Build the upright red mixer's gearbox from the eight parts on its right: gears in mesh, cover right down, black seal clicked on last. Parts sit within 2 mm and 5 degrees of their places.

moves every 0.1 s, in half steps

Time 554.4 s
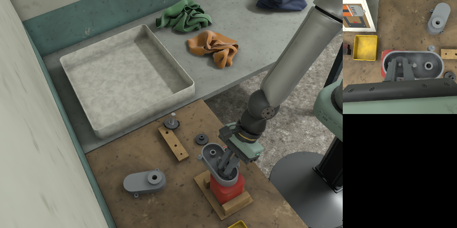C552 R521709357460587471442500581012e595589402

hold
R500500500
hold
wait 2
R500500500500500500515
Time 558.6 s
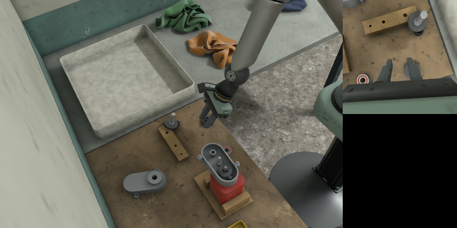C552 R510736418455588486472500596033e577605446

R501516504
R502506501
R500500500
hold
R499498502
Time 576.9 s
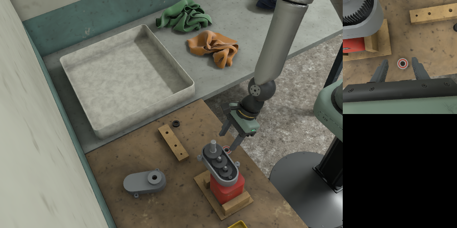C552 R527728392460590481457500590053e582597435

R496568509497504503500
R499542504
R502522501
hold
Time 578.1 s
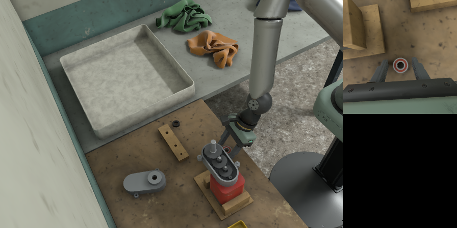C552 R526745394458589482459499591053e567615448

hold
R499500502500500500460
R499500502500500500460
R500500500500500500460
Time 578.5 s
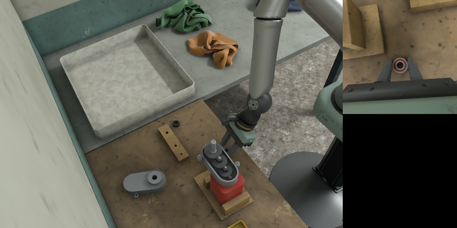C552 R526745394458589482459499591033e567615448

hold
R500498500
R500484500
R501466498
R499440496500498500500
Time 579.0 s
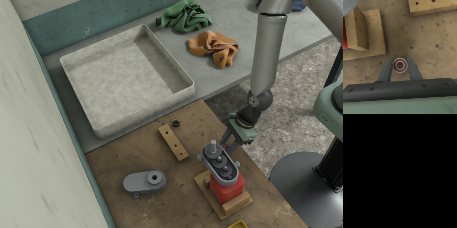C552 R526740394458589482459499591033e570611446

R497416495500494500500
R496402491501494498500
R495404486501494498500
R492420483500496500500
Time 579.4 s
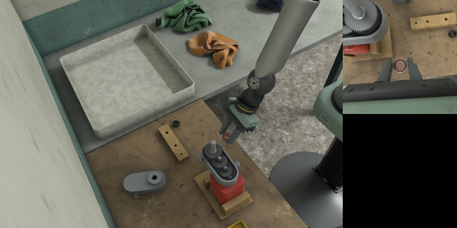C552 R525719391460589480455499589033e589592428

R490438485499496502500
R490448485e550476437
R491450485500498500500
R485436479500496500500
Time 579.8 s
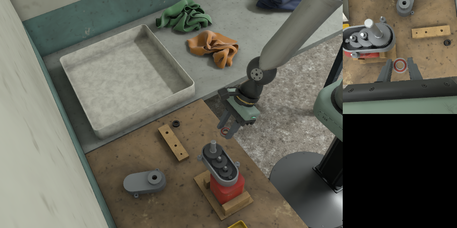C552 R523707388460589478452500588033e602585412

R480422468500494500500
R474416456500494500500
R466420448500494500500
R462444440
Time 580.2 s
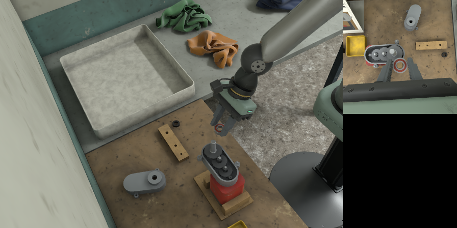C552 R517689377461589477448500586033e611583407

R463474438500496500500
R473504460500496500500
R490522485
R499518498
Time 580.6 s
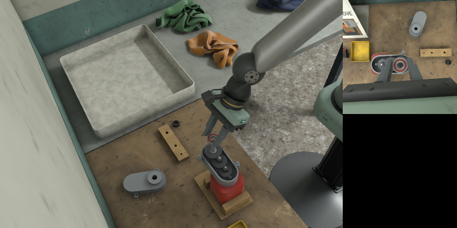C552 R512690370462589476447500585033e606584403

R500508500
hold
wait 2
R501500502
R501502502
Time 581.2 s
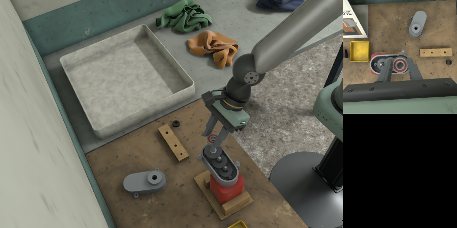C552 R512691370461589476447500585033e606585403

R501506502
R502510501
R500510500
R500510500
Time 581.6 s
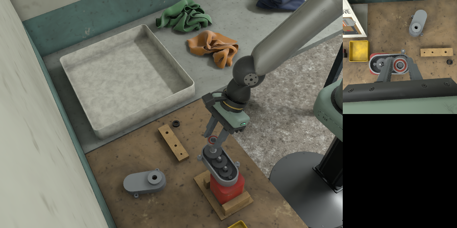C552 R513693371461589476447500585033e605585403

R500512500
R500512500
R500512500
R500510500
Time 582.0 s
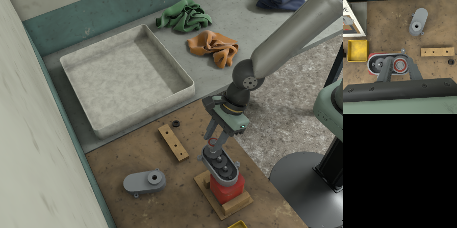C552 R513695371461589476447500585033e603586402

R500510500
R500510500
R500510500
R500510500
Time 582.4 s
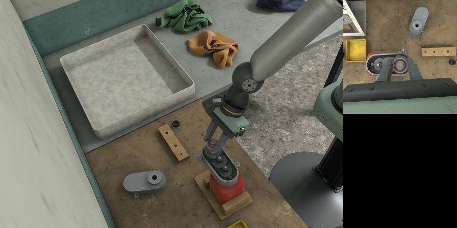C552 R513698371461589476447500585033e602586402

R500512500
R499512502
R499510502
R502510501
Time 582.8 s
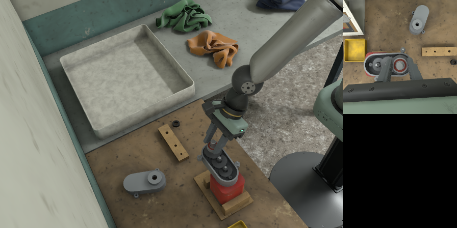C552 R512700371461589476447500585033e600587402

R502512499
R500512500
R500510500
R500510500
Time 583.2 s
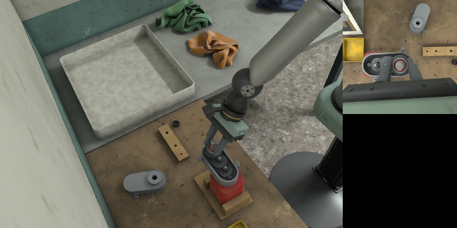C552 R513703371461589476447500585033e598587402

hold
hold
R500500500
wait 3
R500500500500500500515
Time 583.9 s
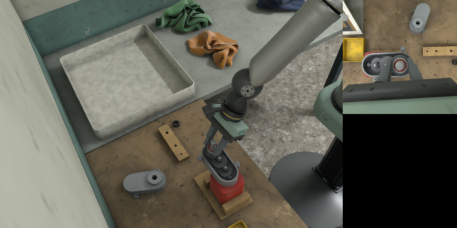C552 R513703371461589476447500585033e598588402

R500500500500500500507
hold
hold
R500498500
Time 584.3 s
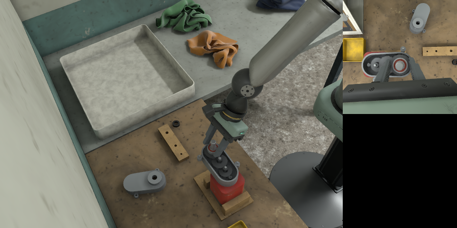C552 R513703371461589476447500585040e598588402

R500486500
R498470499
R488450499499504502500
R472448497499510502500
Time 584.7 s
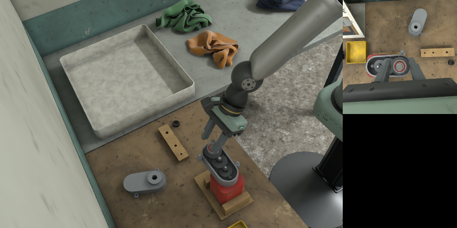C552 R511694370460589476449500586040e602586402

R439486494499520502500
R413528493499528504500
R405552493499532504500
R408556494498534506523e433560424
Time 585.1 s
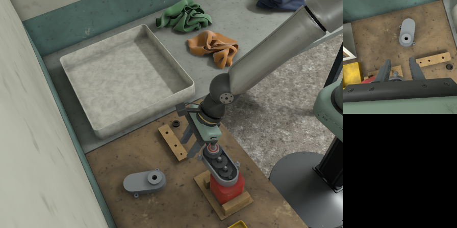C552 R492701369454588485468500595040e592593392

R412564495498534506500e439572409
R417568494500534506500e447582403
R424574496500534506500e452596400
R431580496498532506500e460608402
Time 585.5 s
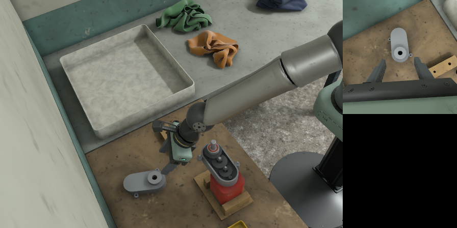C552 R475716368449586497494499600063e580611371

R441584497498532506500e467618406
R452580500500530506500e478618418
R471562499501520504500e488592443
R487540501499510502500e497558466
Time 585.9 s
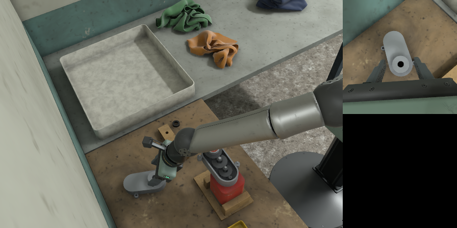C552 R466731367447585507512500599063e575635354

R495518503499504502500
hold
hold
R502502501
R500512500
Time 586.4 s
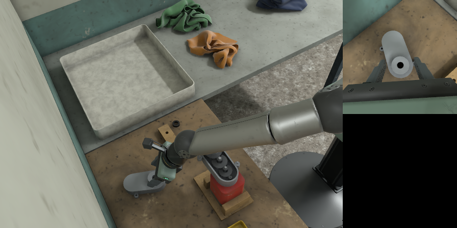C552 R466733368447584507513500599063e574638352

R500522500500502500500
R500524500
R500518500
R500512500
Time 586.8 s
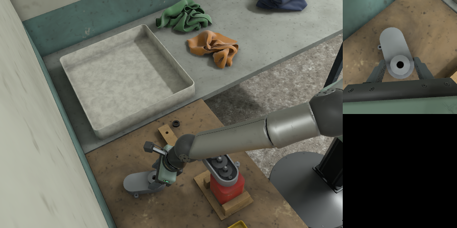C552 R466738368447584508514500599063e573641352

hold
hold
R500500500500500500460
R500500500500500500460
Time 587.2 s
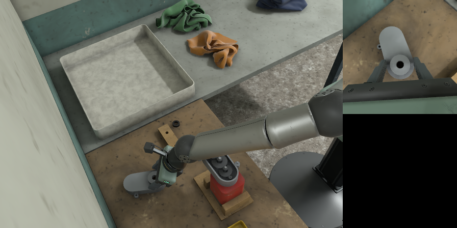C552 R466738368447584507514500599046e573641352

R500500500500500500460
R500500500500500500490
R500498500500498500490
R500486500500496500490
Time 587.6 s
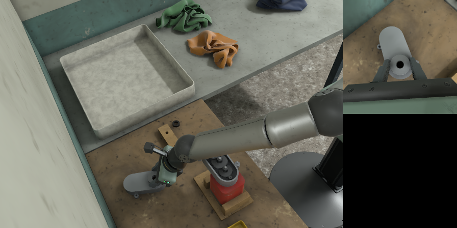C552 R466738368447584507513500599045e573641352

R502470499500490500500
R505456497499478502500
R509448498499468502500
R513446499500464500500
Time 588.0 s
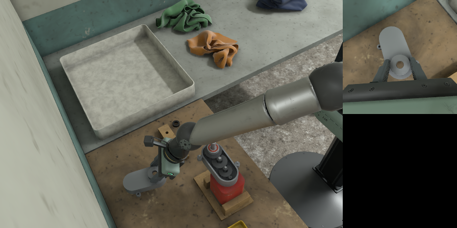C552 R467728367446584497494500600045e573629360

R518448496500464500500
R519450497500464500500
R521448499500464500500
R521450497500464500500
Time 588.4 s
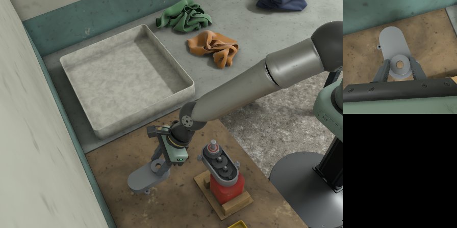C552 R472717367449584482466499594045e574615374

R523452498500464500500
R525452498498464499500
R527452501498464499500
R527452501500464500500
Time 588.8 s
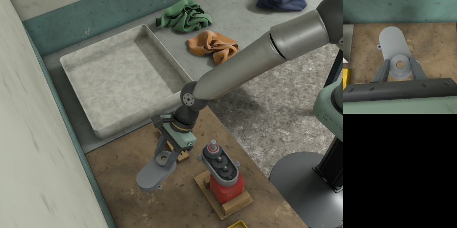C552 R477707367456584469441500581045e577606384

R529454499500464500500
R531454500500464500500
R531454502500464500500
R533456500500464500500
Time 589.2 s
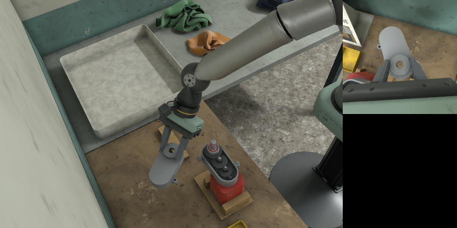C552 R484696367467584458421499561045e581600391

R535458501498464499500
R537458502498464499500
R536458503500464500500
R538460504500464500500
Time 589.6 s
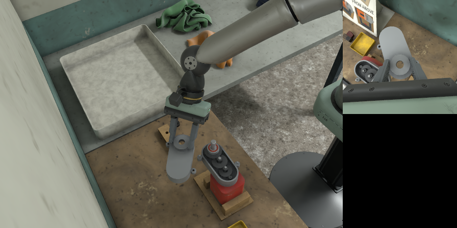C552 R493687367480584450407499537045e584596396

R542464505500464500500
R545466504498464499500
R547470504499464498500
R550476507501464498500
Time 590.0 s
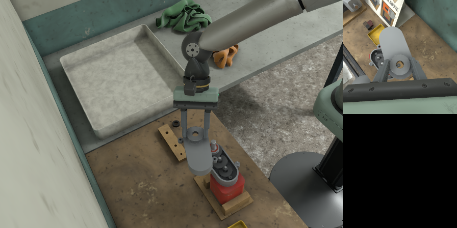C552 R503680368495584447400500509045e588593400

R552484506500464500500
R552500506500464500500
R546520506500466500500
R530536504498472499500
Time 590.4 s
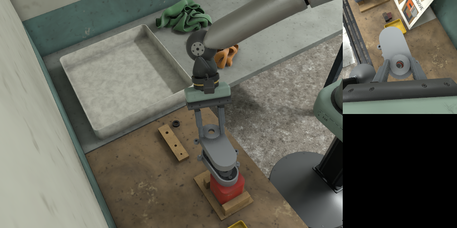C552 R514682370509585447402499483045e590592402

R514544504499478498500
R504540501501488498500
R500530500
R502516501
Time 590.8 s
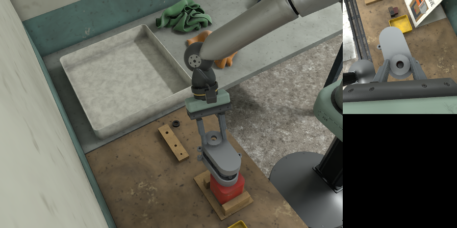C552 R515690370513584448403500475045e585595401

hold
hold
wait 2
R499500502498500499500
R499504502
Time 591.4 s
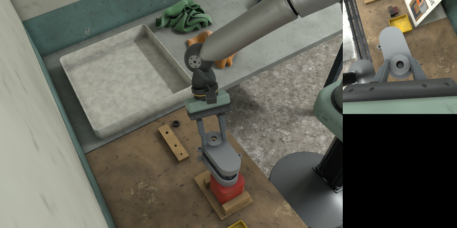C552 R515691370513584448403500475045e585595401

R499508502
R500510500
R500510500
R500508500
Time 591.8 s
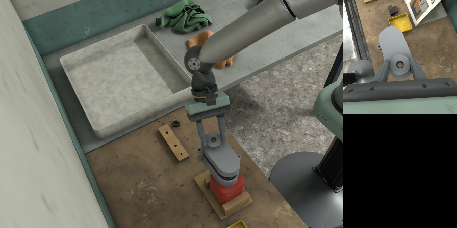C552 R515693370513584448403500475045e583596401

R500508500
R500510500
R500510500
R500508500
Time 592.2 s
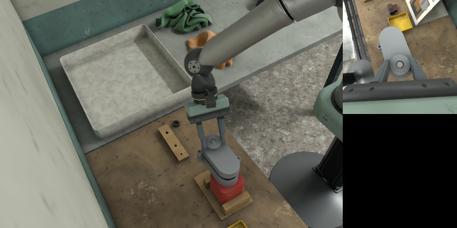C552 R514695370513584448403500475045e582596401

R500510500
R500510500
R500510500
R502508501
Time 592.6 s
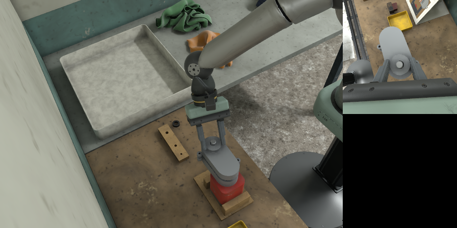C552 R514698370513584448403500475045e581597401

R499508502
R499510502
R500510500
R500506500
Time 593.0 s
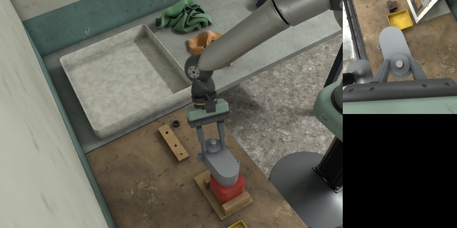C552 R514700370514584448403500475045e580598401

R500502500
hold
hold
R500500500
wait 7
R500500500500500500514
R500500500500500500511
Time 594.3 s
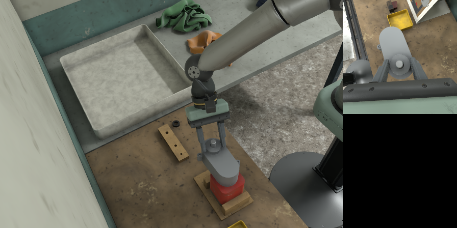C552 R514700370513584448403500475059e580598401

hold
hold
R500496500
R500484500
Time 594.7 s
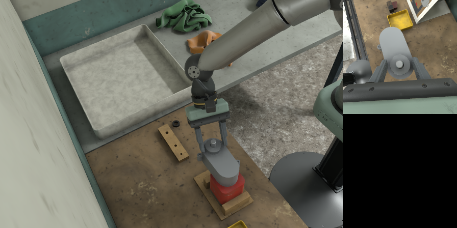C552 R514699370514584448403500475056e580598401

R499472502500502500500
R495462511500508500500
R488462522500514500500
R478488536500524500500
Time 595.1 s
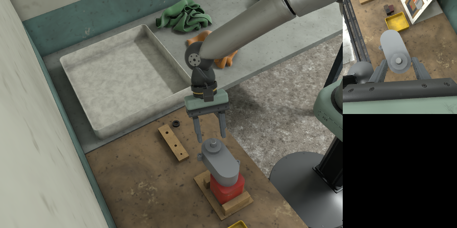C552 R512692374509584447401500483056e584595402

R471514548500534500500
R470528552502536499500
R470530552502536499490
R468532551500536500500
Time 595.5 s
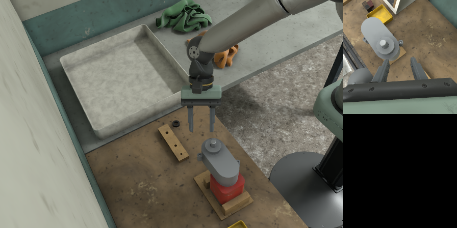C552 R506698385495585447401501511046e582596405

R468532551500536500500
R470534550502538501500
R473536549502538501500
R473536549500536500500
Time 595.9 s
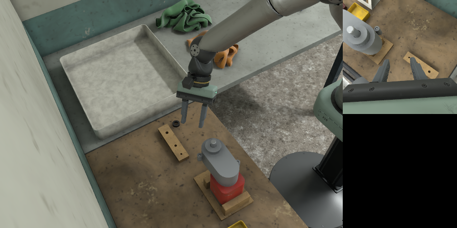C552 R499706396480585451408501539046e579598407

R472538551500536500500
R473540549502536501500
R473540547502536501500
R473542547502536501500
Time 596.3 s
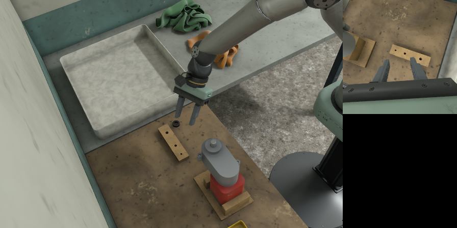C552 R493714406469585458420501560046e574601409

R476542545502536501500
R478544544501538498500
R478546544501538498500
R477548541502536501500
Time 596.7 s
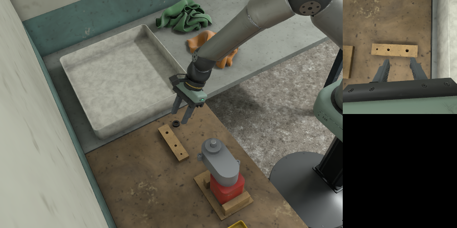C552 R487725417458586470443501582046e568606410

R479552540502536501500
R481552539502536501500
R483550535502534501500e472532497
R488544522500526500500
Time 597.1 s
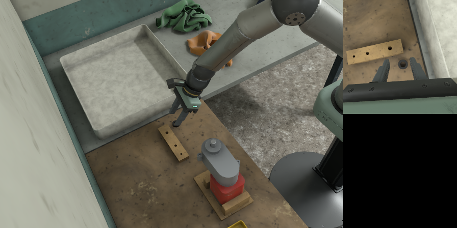C552 R484736425452586483467500594046e562613411

R493534511500518500500
R498516508
hold
R500500500
hold
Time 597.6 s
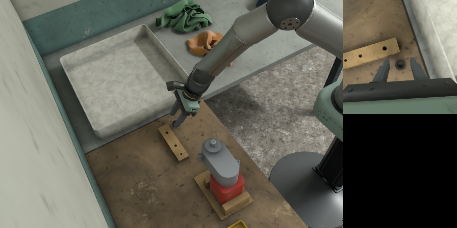C552 R483740426451586485472500596046e559616411

R500504500
R501514498
R499522498
R498524499
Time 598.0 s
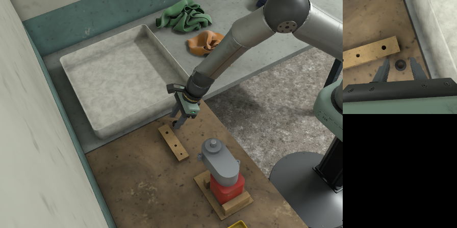C552 R483742426451586485472500596046e558618411

R500518500
R500510500502500501500
hold
R500502500
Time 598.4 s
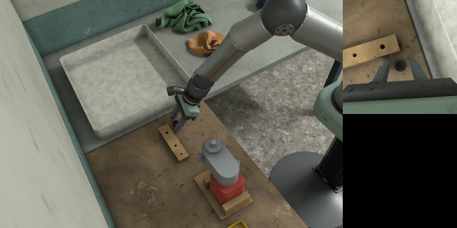C552 R483745426451586486472500596046e557620410

R500502500500500500460
R500500500500500500460
R500500500500500500472
hold
R500500500
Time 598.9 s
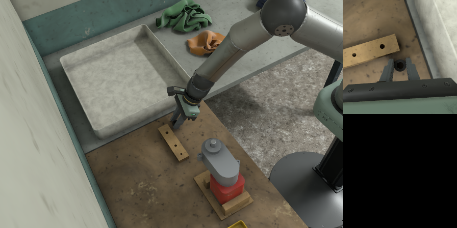C552 R483745426451586486472499596026e557620410

R500490500
R500476500
R503454495500498500500
R507430487500494500500
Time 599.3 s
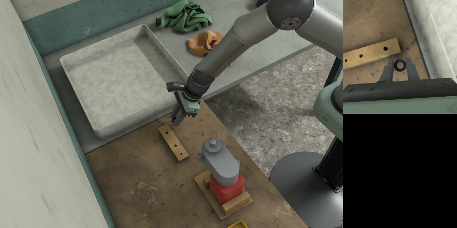C552 R483738425451586486471499596026e560616410

R512414478500492500500
R516410469498490499500
R523414461500490500500
R525418451500492500500
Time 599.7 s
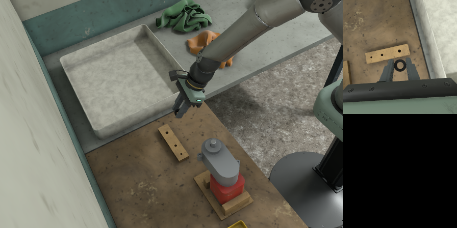C552 R487718417452586482464499593026e572603407

R530424442501492498500
R533430436501490498500
R536436433500490500500
R537442429500492500500
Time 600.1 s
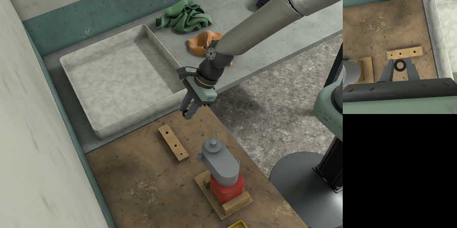C552 R494704405453586479458499591026e587593402

R539448423500492500500
R542452420501490498500
R542458420499490498500
R543462416498490499500
